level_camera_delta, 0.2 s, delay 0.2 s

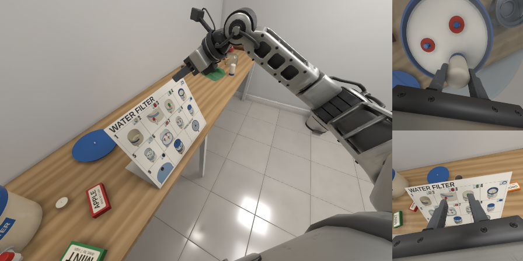R -48 212 446, -70 65 30, 39 0 92, 43. L -663 357 105, 0 100 0, -96 0 -27, 41. Base. Camera 577, 0 73 69, 100 0 0

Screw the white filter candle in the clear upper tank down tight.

L500500500500566500490
